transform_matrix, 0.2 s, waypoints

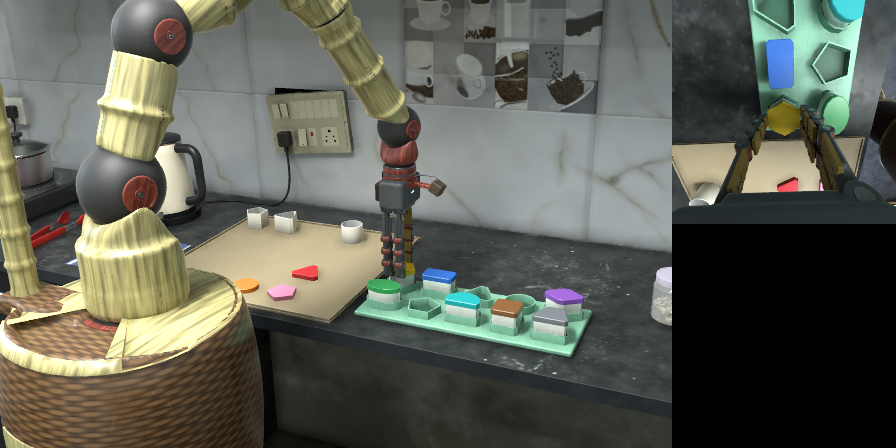R 570 -177 71, -1 0 -100, -100 -7 1, 51. Camera -730 -866 709, 79 51 -35, 53 -85 -5
matrix: 0.067 -0.998 -0.006 0.570 -0.998 -0.067 0.003 -0.177 -0.003 0.006 -1.000 0.071; gripper: 0.051

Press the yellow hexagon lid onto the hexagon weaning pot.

matrix: 0.066 -0.998 -0.005 0.569 -0.998 -0.066 0.002 -0.177 -0.002 0.005 -1.000 0.068; gripper: 0.042
